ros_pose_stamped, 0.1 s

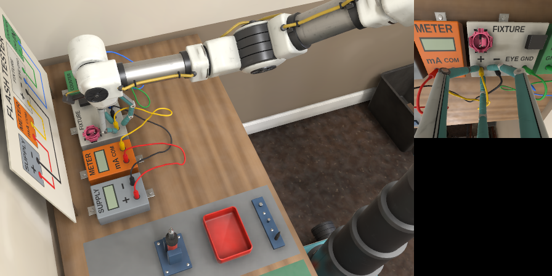R 576 -483 58, -8 -8 -99, -46 -88 11, 22, tips 0 -17 199, 16 9 200, -16 9 200. Base. Camera 577 194 981, -21 -51 -84, -95 31 5
pose: {position: {x: 0.5757, y: -0.4825, z: 0.0584}, orientation: {x: 0.969, y: -0.241, z: -0.030, w: 0.049}}
gripper: {position: 0.0225}
thumb: {thumb_x: 0.0000, thumb_y: -0.0166, thumb_z: 0.1992}
index: {index_x: 0.0160, index_y: 0.0085, index_z: 0.1995}
middle: {middle_x: -0.0160, middle_y: 0.0088, middle_z: 0.1998}
base: {forward: 0.0000, left: 0.0000, turn_left: 0.000}

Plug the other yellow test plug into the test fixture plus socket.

pose: {position: {x: 0.5759, y: -0.4819, z: 0.0619}, orientation: {x: 0.969, y: -0.241, z: -0.025, w: 0.042}}
gripper: {position: 0.0229}
thumb: {thumb_x: 0.0000, thumb_y: -0.0185, thumb_z: 0.2002}
index: {index_x: 0.0154, index_y: 0.0089, index_z: 0.1995}
middle: {middle_x: -0.0156, middle_y: 0.0087, middle_z: 0.1997}
base: {forward: 0.0002, left: 0.0001, turn_left: 0.000}
